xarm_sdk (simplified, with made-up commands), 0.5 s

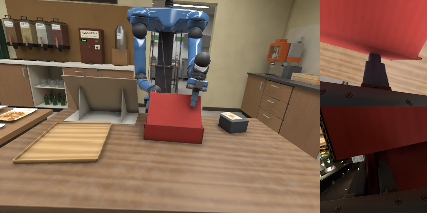R 639 -93 123, 97 -10 -24, 11 99 4, 22. L 692 121 183, 25 -15 -96, 6 99 -14, 0. Base. Camera 1473 -68 424, -95 3 -32, 1 100 6
right.set_servo_cartesian([639.5, -92.9, 122.5, 169.8, 75.8, 163.6])
right.set_gripper_position(198)
left.set_servo_cartesian([691.7, 121.0, 182.5, -171.9, 14.9, 178.7])
left.set_gripper_position(0)
base.move(0.0, 0.0, 0.0)

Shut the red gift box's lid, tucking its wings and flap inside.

right.set_servo_cartesian([555.4, -95.7, 145.5, 175.5, 73.9, 170.8])
right.set_gripper_position(196)
left.set_servo_cartesian([690.8, 121.0, 182.4, -172.0, 14.9, 178.6])
base.move(-0.1, 0.0, 0.0)
